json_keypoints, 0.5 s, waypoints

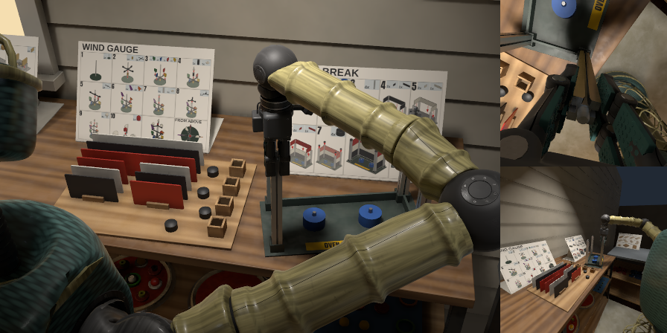R 613 -172 260, 0 0 -100, -87 -50 0, 23. Base. Camera -322 -611 1040, 70 38 -61, 45 -89 -3
{"arm": {"points": [612.4, -172.4, 379.8, 631.7, -161.5, 259.8, 594.0, -183.1, 259.7]}, "base": [0.0, 0.0, 0.000]}

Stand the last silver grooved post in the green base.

{"arm": {"points": [612.8, -172.6, 375.6, 621.9, -167.5, 255.6, 604.6, -177.4, 255.5]}, "base": [0.1, 0.0, 0.000]}
